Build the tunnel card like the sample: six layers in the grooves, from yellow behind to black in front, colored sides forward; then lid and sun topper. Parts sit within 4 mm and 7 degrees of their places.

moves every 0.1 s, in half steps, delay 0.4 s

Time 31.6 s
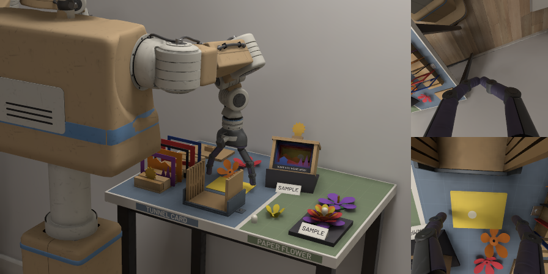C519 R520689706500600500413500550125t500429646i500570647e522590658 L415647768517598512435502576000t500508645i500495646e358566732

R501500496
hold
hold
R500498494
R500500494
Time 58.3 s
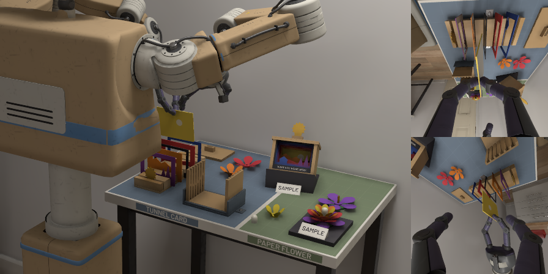C519 R499632696482577561408508462102t500440646i500559647e550560619 L478644716537591479550500586000t500507645i500494646e398564721

L494498500 B500500498
L493498502500498500500 B499501497
L493496502 B499501496
L492496503 B499501496
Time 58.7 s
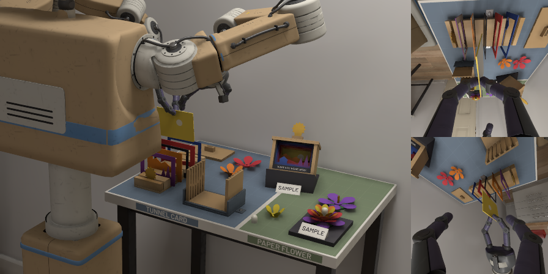C519 R499632696482577561408508462102t500440646i500559647e550560619 L478644716537591479550500586000t500507645i500494646e398564720

L492496503500498500500 B499500495
L492498503 B499501494
L492498503500496500500 B499501493
L489498506 B499501493
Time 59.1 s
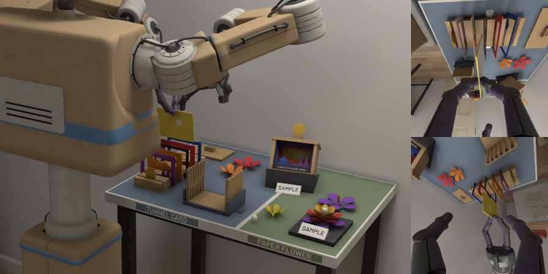C519 R499632695482577561408508462102t500440646i500559647e550560618 L478644716537591479550500586000t500507645i500494646e398564721

L488498508500496500500 B498501492
L488496508 B498501491
L489496506501496499500 B498502490
L489496509501496499500 B498502490
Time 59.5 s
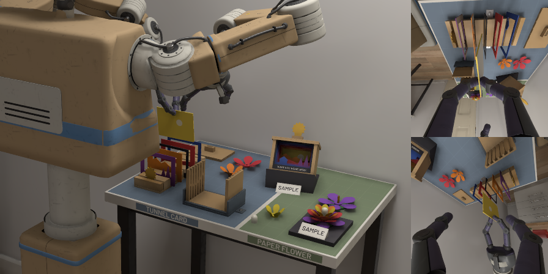C519 R500632694483577561407508464102t500440646i500559647e549560616 L478644716536591479550500587000t500507645i500494646e398564722

L488498511500496500500 B498502489
L485498511500496500500 B498501488
L485498511500494500500 B497502487
L485498511500494500500 B497502486
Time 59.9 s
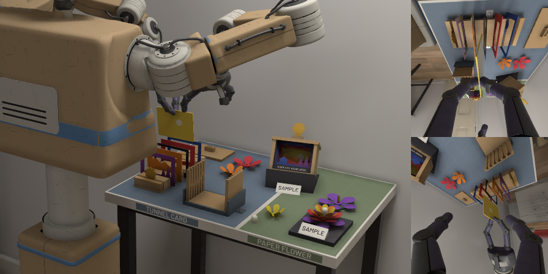C519 R501632691485577562406508466102t500440646i500559647e548560612 L478644716537591479550500586000t500507645i500494646e398564723

L484496512500494500500 B497502486
L484496515500494500500 B497502485
L485498514500494500500 B497502485
L482498514500494500500 B497503484
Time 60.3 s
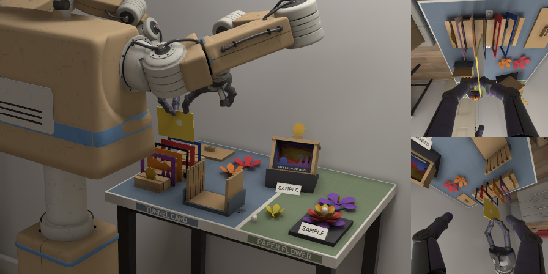C519 R502632688487577562405508470102t500440646i500559647e547560607 L478644716537591479550500587000t500507645i500494646e398564725

L481498515500494500500 B497503484
L481498515500494500500 B497503483
L481498518500492500500 B497502482
L483498517500492500500 B496503481
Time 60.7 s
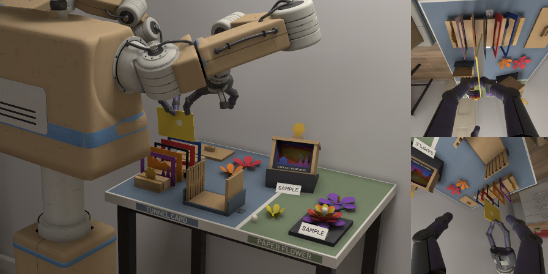C519 R503632684490577563404508474102t500440646i500559647e545560601 L479644716537591479550500587000t500507645i500494646e398564726

L480496517500492500500 B496503481
L480496517500494500500 B496503481
L478496518500492500500 B496503480
L480498520500492500500e485496508 B496503479
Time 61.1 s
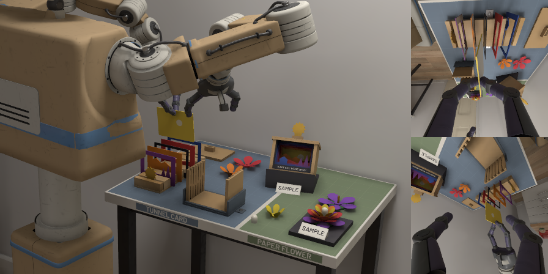C519 R505632679493577563403508479102t500440646i500559647e542560594 L479644716537591479550500587000t500507645i500494646e398564729

L479498521500492500500e485496508 B496503479
L479498521500492500500e484500509 B496503479
L479498521500492500500e479500511 B496503477
L477496520500492500500 B496503477
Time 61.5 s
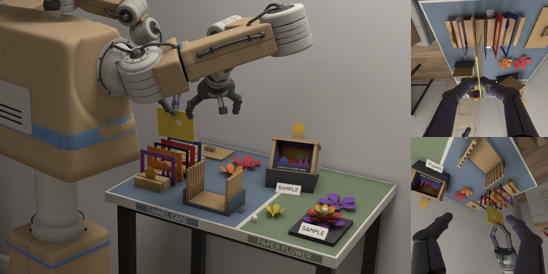C519 R506632673496577563402508484102t500440646i500559647e538560587 L478644716536591479550500586000t500507645i500494646e398564732

L477496523500490500500 B495504477
L476498521500490500500 B495504477
L476498521500490500500 B495504476
L477498523500490500500 B496504476
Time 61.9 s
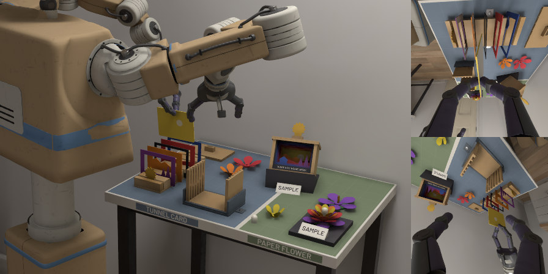C519 R507632667500577564401508491102t500440646i500559647e534560579 L479644716536591478551500586000t500507645i500494646e399563734

L477498523500490500500 B495504476
L476498524500492500500 B495503475
L474496523500492500500 B495504474
L474496523501490499500 B495504475
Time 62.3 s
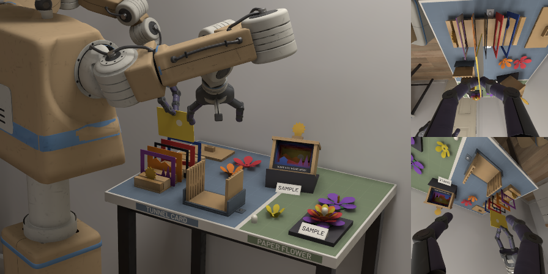C519 R507632660505577563400508497102t500440646i500559647e528560570 L479644716536591478551500586000t500507645i500494646e400563738

L476498524500488500500 B495504475
L476498524500490500500 B495504474
L477496525500490500500 B495504473
L475498526500490500500 B495504473
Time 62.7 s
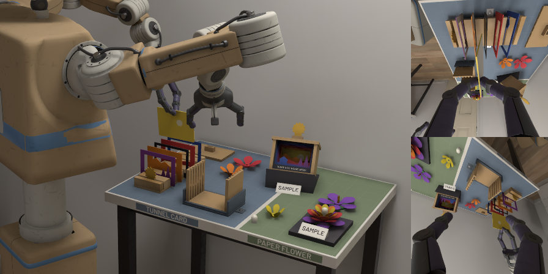C519 R507632652509577563400508505102t500440646i500559647e522560562 L479644716536591478551500586000t500507645i500494646e400564741

L473498524500490500500 B495504474
L476498524500490500500 B495504474
L476496527500490500500 B495504474
L475496526501490501500 B495504473
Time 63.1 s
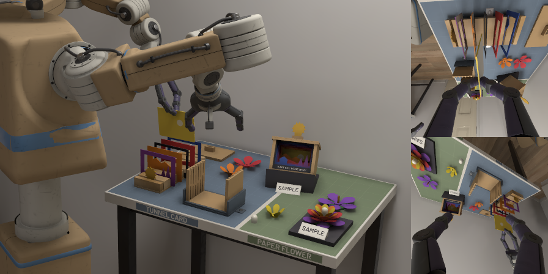C519 R507632645514577562401508512102t500440646i500559647e514560553 L479644716537590478551500586000t500507645i500494646e401564744

L474498523501490501500 B495504474
L476498524500488500500 B495504473
L475498526500488500500 B495504473
L475498526500490500500e474496511 B495504472
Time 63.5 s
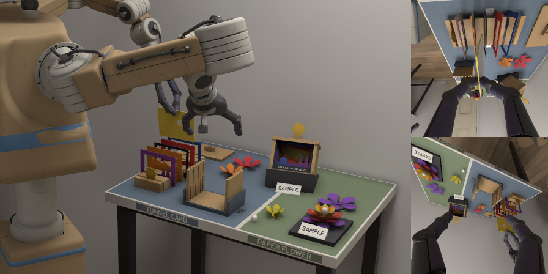C519 R506632637519577561402508519102t500440646i500559647e506560545 L479644716537590478551500586000t500507645i500494646e402565748

L475498526500490500500 B494504473
L476496524500490500500 B494504473
L475496526500490500500 B495504474
L475496526500490500500 B495505473
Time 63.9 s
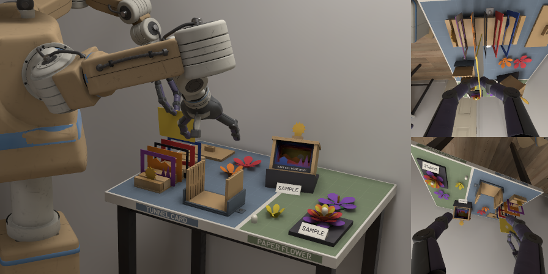C519 R504632629523577559404508527102t500440646i500559647e498560538 L479644716536591478551500586000t500507645i500494646e404565751

L477498525500490500500 B495504474
L476498524500490500500 B495504474
L476498524500490500500 B495504474
L476496521501490501500 B495504474
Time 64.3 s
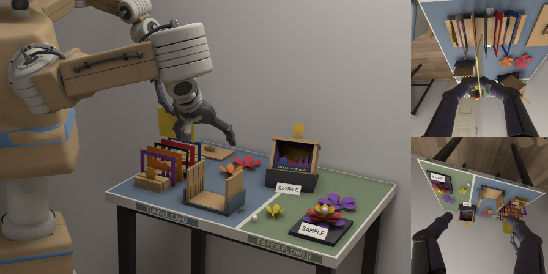C519 R502631622528577557406508534102t500440646i500559647e488560531 L479644716536590478551500586000t500507645i500494646e405565753

L476496524501490501500 B495504474
L477496523500490500500 B495504474
L476498524500490500500 B495504475
L476498524500490500500 B495504475
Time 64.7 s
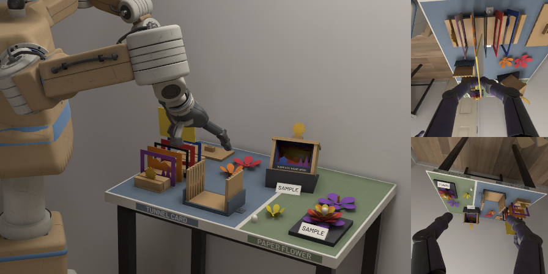C519 R499632615532577555409508541102t500440646i500559647e478560525 L479644716536590478552500586000t500507645i500494646e407566756

L477498523500490500500 B495504475
L479498521500490500500 B495503476
L479498521500490500500 B496503476
L479496521500490500500 B496504477
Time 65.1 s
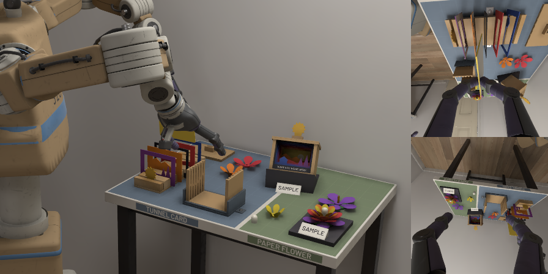C519 R495632608536577552413508548102t500440646i500559647e469560520 L479644715536591478552500585000t500507645i500494646e409567759

L479496521500492500500 B496504477
L480496522501492499500 B495503478
L479498521503492500500 B495503478
L478496518501492501500 B496503478
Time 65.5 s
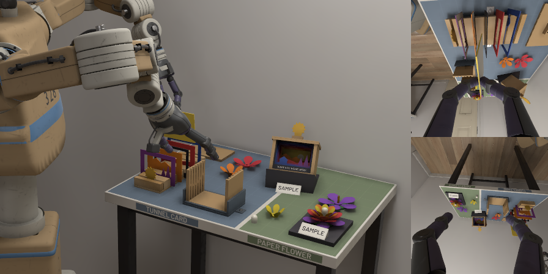C519 R492632601540577550416508554102t500440646i500559647e459560516 L480644715536590478552500586000t500507645i500494646e411569761

L480496520500492500500 B496504478
L483498519500492500500 B496503480
L483498519500492500500 B496503480
L480496517500492500500 B496503481
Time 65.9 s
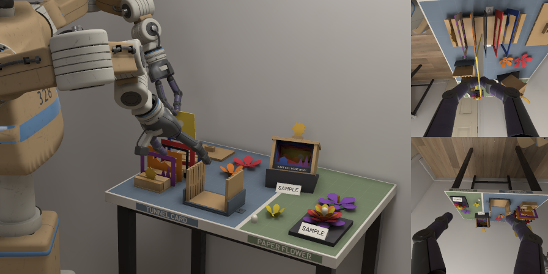C519 R488632596543577547420508559102t500440646i500559647e450560512 L479644715536591478552500585000t500507645i500494646e412570763

L481496515500492500500 B496503481
L483498517500492500500 B496503481
L483498517500492500500 B497503482
L484496515500492500500 B497503482
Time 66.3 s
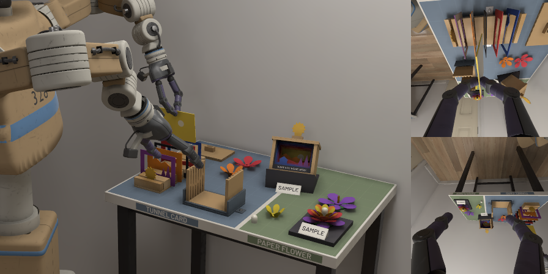C519 R485632591545577544424508564102t500440646i500559647e441560510 L480644715536590478552500585000t500507645i500494646e414572765

L484496515500494500500 B497502483
L484498515501494501500 B497502484
L485498514501494501500 B497502485
L485498514500494500500 B497503485
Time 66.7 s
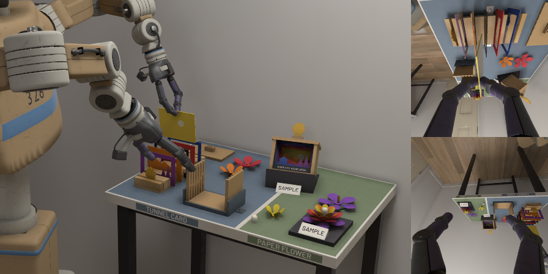C519 R481632587548577542427508568102t500440646i500559647e433560508 L480644715536590478552500585000t500507645i500494646e415574767

L487496512500494500500 B497502486
L487496512 B497502486
L488496511501496499500 B497502487
L488496511501496499500 B498502488
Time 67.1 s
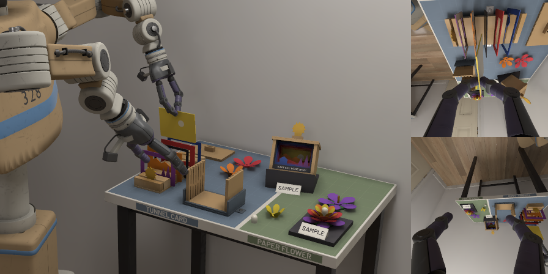C519 R478632584550577540430508571102t500440646i500559647e426560507 L480644715536591478552500585000t500507645i500494646e417576767

L488496511500494500500 B498502489
L489498509 B498502490
L491498508500496500500 B498501490
L489496506 B498501491
